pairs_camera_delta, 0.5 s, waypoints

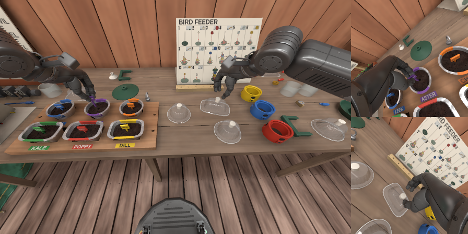R 185 -100 475, -1 63 77, -24 -75 61, 32, tips 15 23 124, 24 70 125, 7 71 125, -10 40 66, -21 39 59. L -319 -74 432, -2 64 76, 4 76 -64, 1, tips 15 -38 124, 24 -55 126, 7 -53 126, -10 -43 56, -22 -42 51. Base. Camera 395, 1 -63 -77

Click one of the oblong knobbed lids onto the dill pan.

R: position x=+0 y=+0 z=+0 rotation rx=+0.0 ry=-0.1 rz=+0.0 grip=+1 thumb thumb_x=+0 thumb_y=+0 thumb_z=+0 index index_x=+0 index_y=+0 index_z=+0 middle middle_x=+0 middle_y=+0 middle_z=+0 ring ring_x=+0 ring_y=+0 ring_z=+0 little little_x=+0 little_y=+0 little_z=+0 | L: position x=+0 y=+6 z=+12 rotation rx=+1.8 ry=+2.9 rz=+2.4 grip=-1 thumb thumb_x=+1 thumb_y=-11 thumb_z=-4 index index_x=-1 index_y=+6 index_z=-2 middle middle_x=-1 middle_y=+7 middle_z=-3 ring ring_x=+0 ring_y=+1 ring_z=+0 little little_x=+1 little_y=+0 little_z=+1 | base forward=+0 left=+0 turn_left=+0.0
